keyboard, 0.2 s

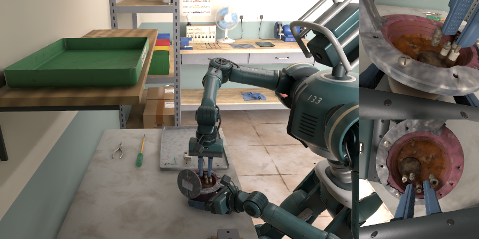R 83 605 955, 0 100 0, -99 0 14, 17. L 70 679 926, -73 29 61, 64 -2 77, 99. Base. Camera 703, 0 39 92, 100 1 0

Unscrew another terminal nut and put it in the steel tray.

R> a1 f1 e20 z5 L> x10
